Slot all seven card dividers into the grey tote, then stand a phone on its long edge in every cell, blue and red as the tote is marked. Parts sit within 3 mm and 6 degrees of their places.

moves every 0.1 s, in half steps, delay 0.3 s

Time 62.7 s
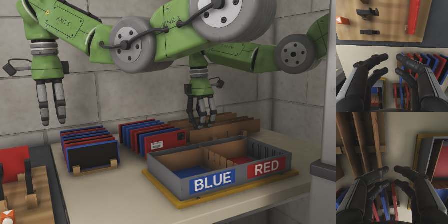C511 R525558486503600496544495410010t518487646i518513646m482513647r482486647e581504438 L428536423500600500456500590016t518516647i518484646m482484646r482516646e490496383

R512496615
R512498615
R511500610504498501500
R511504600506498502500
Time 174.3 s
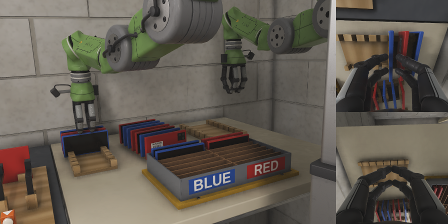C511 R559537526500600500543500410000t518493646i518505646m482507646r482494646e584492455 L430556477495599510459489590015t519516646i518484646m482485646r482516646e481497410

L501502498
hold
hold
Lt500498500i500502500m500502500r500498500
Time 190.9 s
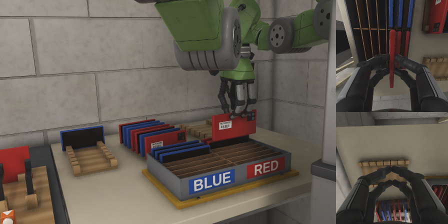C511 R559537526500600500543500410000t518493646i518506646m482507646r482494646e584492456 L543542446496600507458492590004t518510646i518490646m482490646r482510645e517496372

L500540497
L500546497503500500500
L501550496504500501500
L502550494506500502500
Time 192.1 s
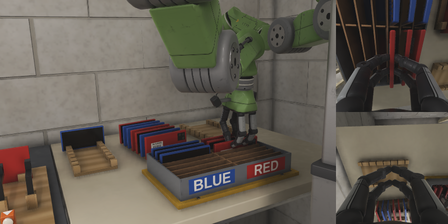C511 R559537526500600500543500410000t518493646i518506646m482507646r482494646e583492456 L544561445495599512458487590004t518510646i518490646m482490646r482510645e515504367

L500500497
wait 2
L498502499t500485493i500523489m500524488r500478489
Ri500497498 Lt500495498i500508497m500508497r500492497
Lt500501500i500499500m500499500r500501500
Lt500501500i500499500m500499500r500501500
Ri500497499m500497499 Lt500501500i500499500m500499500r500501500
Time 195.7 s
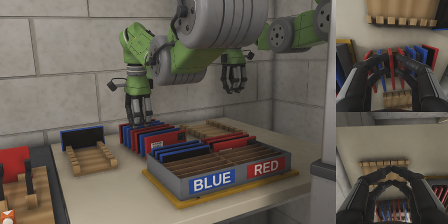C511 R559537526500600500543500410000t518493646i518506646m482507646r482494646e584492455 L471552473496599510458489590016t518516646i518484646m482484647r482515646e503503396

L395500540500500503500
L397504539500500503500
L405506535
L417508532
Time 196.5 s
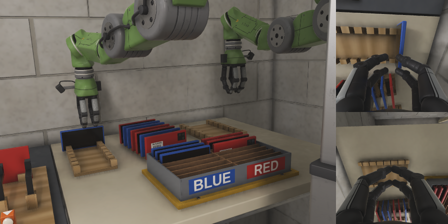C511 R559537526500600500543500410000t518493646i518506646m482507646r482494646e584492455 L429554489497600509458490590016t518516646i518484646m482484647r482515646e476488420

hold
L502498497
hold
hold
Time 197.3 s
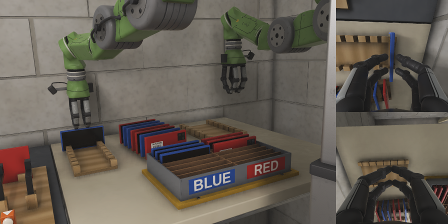C511 R559537526500600500543500410000t518493646i518506646m482507646r482494646e584492455 L423555491495599510458489590016t518516646i518484646m482484647r482515646e472485424

L502516497
L502508497
hold
hold
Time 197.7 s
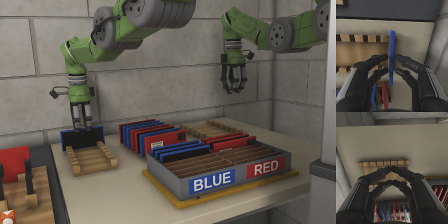C511 R559537526500600500543500410000t518493646i518506646m482507646r482494646e584492455 L423559492496599510458489590016t518516646i518484646m482484647r482515646e472485424

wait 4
L502496497
hold
hold
hold
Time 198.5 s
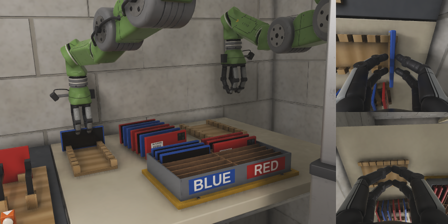C511 R559537526500600500543500410000t518493646i518506646m482507646r482494646e584492455 L423560492495599510458489590016t518516646i518484646m482484647r482515646e472485424

Lt500496500i500504500m500505500r500497500
hold
Lt500496501m500505500r500496501
Li500504501m500505500r500496501
Lt500501500i500504500m500500499r500496500
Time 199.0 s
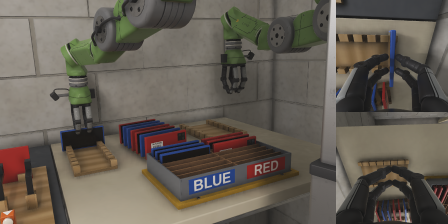C511 R559537526500600500543500410000t518493646i518506646m482507646r482494646e584492455 L423560492495599510458489590010t518513646i518486646m482487647r482514646e472485424

Rm500496498 Lt500499499i500501500m500502499r500499499
Lt500489495i500511494m500514494r500487494
Lt500481491i500523487m500525487r500475487
Lt500477488i500531481m500533481r500468481
Li500530482m500532481
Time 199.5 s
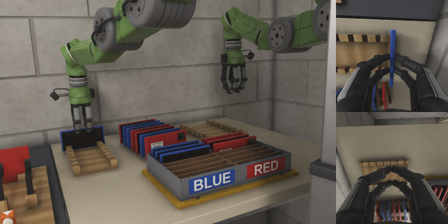C511 R559537526500600500543500410000t518493646i518506646m482507646r482494646e584492455 L423560492495599510458489590008t518512647i518488647m482488647r482512647e472485424

Lr500470482
hold
L502490497i500530483
L502474497
L501448498
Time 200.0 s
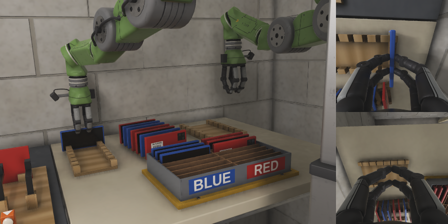C511 R559537526500600500543500410000t518493646i518506646m482507646r482494646e584492455 L423560492496599510458489590004t518510646i518490646m482490646r482510646e472485424

L501422498
L513414487
L537426468
L561450451
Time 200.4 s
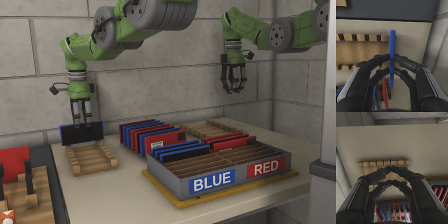C511 R559537526500600500543500410000t518493646i518506646m482507646r482494646e584492455 L423551492495599510458489590004t518510646i518490646m482490646r482510646e473484423

Rm500497498 L576474438
L584494431
Rm500497499 L586500428497500498500
L586500428
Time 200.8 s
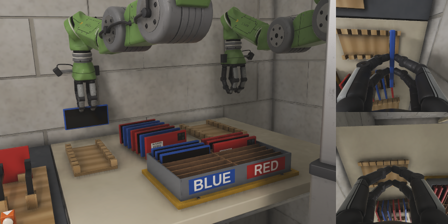C511 R559537526500600500543500410000t518493646i518506646m482507646r482494646e584492455 L432540486495599511458488590004t518510646i518490646m482490646r482510646e479486417

L585500429
L587502430495500496500
L587500430
L587500430
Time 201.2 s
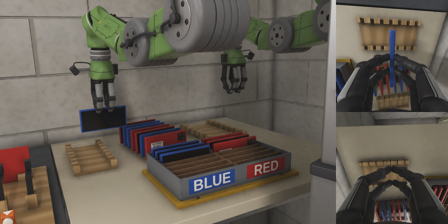C511 R559537526500600499543500410000t518493646i518506646m482507646r482494646e584492455 L450539471494599511458488590004t518510646i518490646m482490646r482510646e492494403

L586500428
L586500428497500498500
L588500429
L587500431
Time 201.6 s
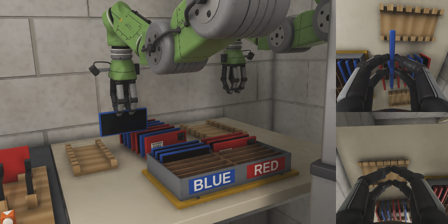C511 R559537526500600499543500410000t518493646i518506646m482507646r482494646e584492455 L470540455495599510458489590004t518510646i518490646m482490646r482510646e507498383

L587500431497500498500
L585502429
L586506428495498496500
L581508431
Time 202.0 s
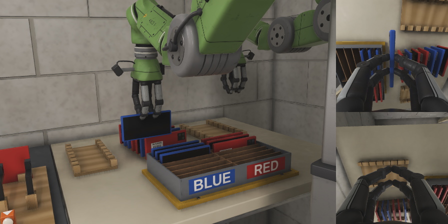C511 R559537526500600499543500410000t518493646i518506646m482507646r482494646e584492455 L486539443495599509458489590004t518510646i518490646m482490646r482510646e514498370

Ri500497498 L573510438
L560510452
Rm500496498 L544508463
L528504476
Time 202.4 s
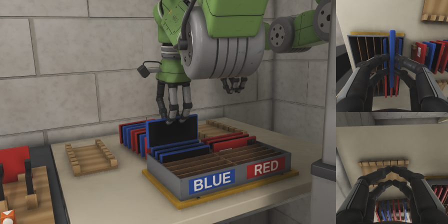C511 R559537526500600500543500410000t518493646i518505646m482507646r482494646e584492456 L505541428496600508457491590004t518510646i518490646m482490646r482510646e518499349

hold
Rm500496499
hold
Rt500497501i500502501m500502501r500497501
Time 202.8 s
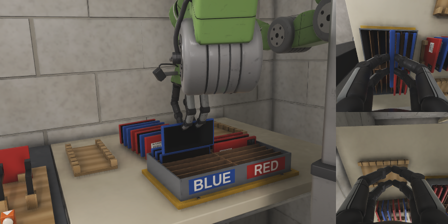C511 R559537526500600500543500410000t518493646i518506646m482507646r482494646e583492456 L511542423496600508457491590004t518510646i518490646m482490646r482510646e516502345

Rt500500501i500501501m500500501r500500501
hold
Rt500502500i500499500m500498500
Rt500502498i500495497m500494497r500505497
Rt500511494i500482491m500482490r500517491
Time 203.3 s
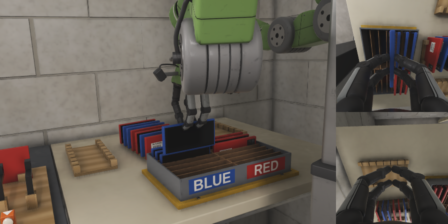C511 R559537526500600500543500410000t518492646i518507647m482508647r482492647e583492456 L511542423497600507457492590004t518510646i518490646m482490646r482510646e516502345

Rt500518489i500472483m500472482r500527483
Rt500512494i500481490m500481489r500519490
Rt500505498i500492496m500491496r500508496
Rt500499500i500499499m500499499r500501499 L501500498
Rr500501499
Ri500499499
Rr500502499 Li500529484m500532480r500470483
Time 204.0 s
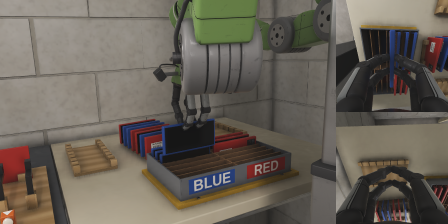C511 R559537526500600500543500410000t518493645i518504645m482505646r482494645e583492456 L511542423497600507457492590004t518510646i518490646m482490646r482510646e516502345

hold
L500500497
Rt500509496i500487494m500487494r500513494 L501512498503502500500
Rt500517491i500476486m500476486r500523486 L502524497
Rt500517491i500476485m500476485r500524485 L502536497503502500500
Rt500509495i500486492m500486492r500514492 L502544497
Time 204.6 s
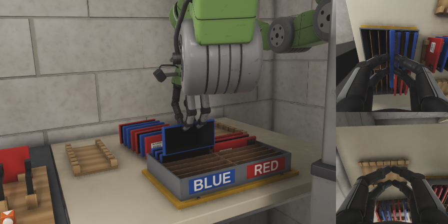C511 R559537526500600500543500410000t518492645i518505645m482506645r482494645e583492456 L511543423497600507457492590004t518510646i518489646m482490646r482510646e516503345

Rt500502499i500496498m500496498r500504498 L501550496503500502500
Rt500498500i500501500m500501500r500499500 L502550494506500505500
Ri500501500r500499500 L503544492509500505500
L503532492508500503500
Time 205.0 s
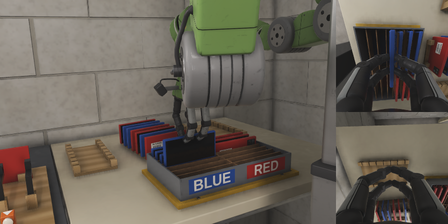C511 R559537526500600500543500410000t518493645i518504645m482506645r482494645e583492456 L511553423496600509458490590004t518510646i518489646m482490646r482510646e516507342

Rt500504498i500495497m500494497r500506497 L502522494
Rt500512493i500483490m500483490r500517490 L502514497503500500500
Rt500519489i500474483m500474482r500526483 L501508498
Rt500512494i500483491m500482490r500517490
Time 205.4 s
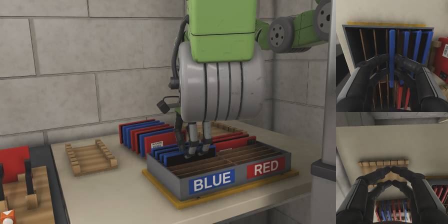C511 R559537526500600500543500410000t518491645i518505645m482507645r482493645e583492456 L511560422494599513458486590004t518510646i518489646m482490646r482510646e515509338

Rt500504498i500493497m500493497r500507497
Rt500497501i500503502m500502502r500498502
Rm500502501r500498501
Rm500502500 L501500498
Rt500505498i500494497m500494497r500506497
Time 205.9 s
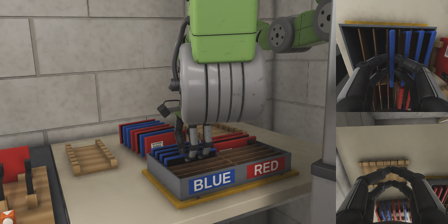C511 R559537526500600500543500410000t518493644i518504644m482505644r482494643e583492456 L512561422494599514458485590004t518510646i518489646m482490646r482510646e515509337

Rt500514494i500481490m500482490r500518490
Rt500520489i500473482m500474483r500526483 Lt500484492i500523489m500526486r500477488
Rt500512494i500482490m500483490r500517490 Lt500494498i500508497m500509496r500492497
Rt500504498i500492496m500493497r500507497 Lt500501500i500499500m500499500r500501500
Rt500497501i500502501m500503502r500497502 Lt500501500i500499500m500499500r500501500
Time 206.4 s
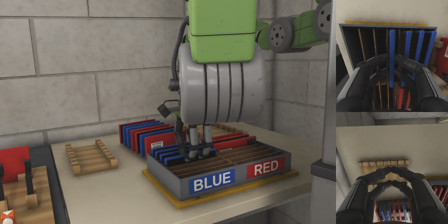C511 R559537526500600500543500410000t518493644i518504644m482505643r482495643e583492456 L512561422494599514458485590004t518510646i518489646m482490646r482510646e515509337

Ri500502501 Lt500502500i500499500m500499500r500501500
Ri500502501 Lt500502500i500498500m500498500r500502500
Rt500503499i500496498m500494498r500505498 Li500498500
Rt500512494i500483491m500482491r500518491 Lt500501499r500502499
Rt500519489i500474483m500473483r500527483
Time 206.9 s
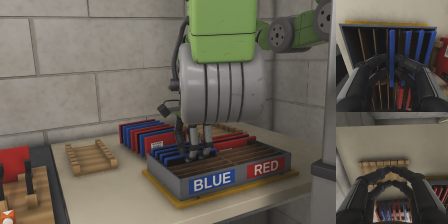C511 R559537526500600500543500410000t518490645i518505645m482508645r482492645e583492456 L512561422494599514458485590009t518512646i518487646m482488646r482513647e515509337

Rt500515491i500479486m500478486r500522486 Lr500501500
Rt500508496i500489494m500488493r500512493
Rt500501500i500499500m500498499r500502499 L500498500
Rt500497501i500503502m500502501r500498501 L499494502
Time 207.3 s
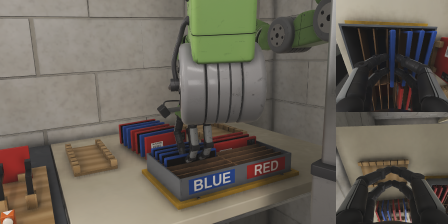C511 R559537526500600500543500410000t518493643i518503643m482505644r482495643e583492456 L512561422494599514458485590012t518514646i518485646m482486647r482514646e515509337

Ri500503501m500502501r500498501 L499488502r500499500
L499482502
Rt500508496i500489494m500490494r500510494 L499472502
Rt500517492i500477487m500478487r500522487 L497466508t500501501m500499500r500501500
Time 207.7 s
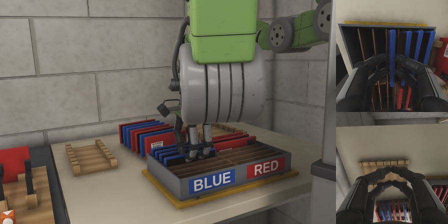C511 R559537526500600500543500410000t518490644i518506645m482507645r482492644e583492456 L511560423494599514458485590013t518514646i518485646m482486647r482515646e515509338

Rt500519490i500474484m500474483r500526484 L487472533500498500500i500499500m500498500e506508545
Rt500511495i500483491m500483491r500516492 L478486561497496500500t500501501e507520576
Rt500504498i500493497m500493497r500506497 L471492586497494500500t500501500
Rt500497501i500502502m500503502r500497502 L466492600498492499500t500501500
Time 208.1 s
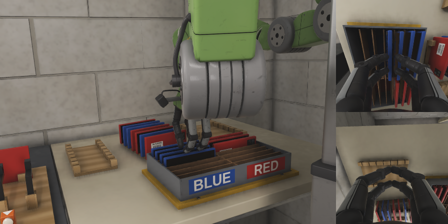C511 R559537526500600500543500410000t518493643i518504643m482505643r482495643e583492456 L511555424494599514458485590013t518514646i518485646m482486647r482514646e515508339

Rt500497501i500502501r500497502 L462494605498492499500
Ri500502501m500502501r500498501 L462494602497492500500
Rt500503499i500496498m500494498r500505498 L467496591500492500500r500501500
Rt500512494i500483490m500482490r500518491 L472500579500494500500
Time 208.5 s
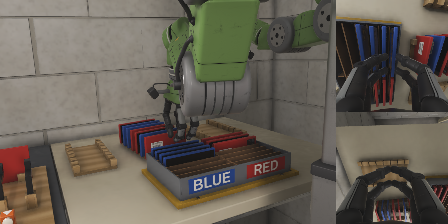C511 R559537526500600500543500410000t518491644i518505645m482507644r482493644e583492456 L504553443495599512454487588015t518516646i518485646m482484647r482515646e516512358

Rt500519489i500474482m500473482r500527483 L478502558500496500500
Rt500515492i500479487m500478487r500522487 L485502539
Rt500507497i500489495m500488494r500512494 L494502518
Rt501500500i500499500m500498499r500502499 L499500504
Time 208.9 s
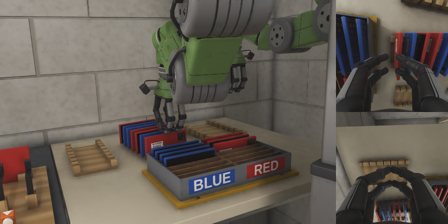C511 R559537526500600500543500410000t518493644i518503644m482505644r482494643e584492455 L497553462495599509450490586015t518516646i518484646m482484647r482516646e513511380

Rt500497501i500504502m500502501r500497501
Rm500502501
Ri500502501
Rt500508497i500489495m500489495r500512495
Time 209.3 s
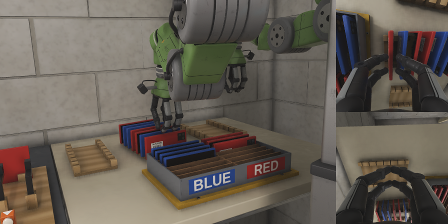C511 R559537526500600500543500410000t519491644i518505644m482506644r482493644e584492455 L495554465495599509449489586015t518516646i518484646m482484647r482516646e512510386

Rt500517492i500477486m500477487r500523487
Rt500519490i500474483m500474483r500526484
Rt500511494i500483490m500482490r500517491
Rt500504498i500493497m500492497r500507497
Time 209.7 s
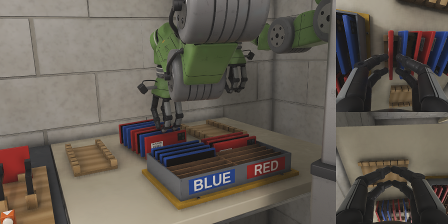C511 R559537526500600500543500410000t518493644i518504644m482505644r482494643e584492455 L496554465495599509449489586015t518516646i518484646m482484647r482516646e512510386

Rt500497501i500502501m500502501r500498501
Rt500497501i500503501m500502501r500498501
hold
Rt500503499i500496498m500495498r500505498
Rt500512494i500483491m500483490r500517491
Rt500520489i500473483m500473482r500527483
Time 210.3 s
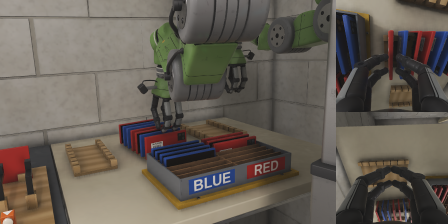C511 R559537526500600500543500410000t518490644i518506645m482507645r482492644e584492455 L496554465495599509449489586015t518516646i518484646m482484647r482516646e512510386

Rt500515492i500478487m500478486r500522487
Rt500508496i500488494m500488494r500512494
Rt500501500i500498500m500498500r500502500
Rt500497501i500503502m500503502r500497502
Rm500502501r500497501
hold
Rt500506498i500492496m500492496r500508496
